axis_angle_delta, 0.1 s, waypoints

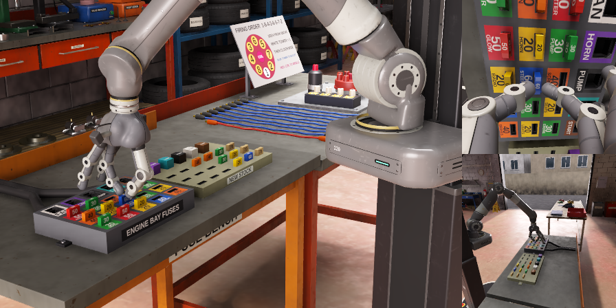R 509 -331 51, 3 -7 -100, 37 -93 7, 8, tips 0 -17 174, 30 95 177, 0 14 177, -30 95 176. Base. Camera 1146 988 563, -55 -78 -29, -82 58 -2

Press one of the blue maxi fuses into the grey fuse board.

position: -1.7 -0.9 1.4; rotation: 0.73 0.12 -0.68 0.1; gripper: 0.7; thumb: 0.0 0.2 0.0; index: 0.0 0.5 -0.3; middle: 0.0 0.1 0.0; ring: 0.0 0.5 -0.3
base: 0.0 0.0 0.0
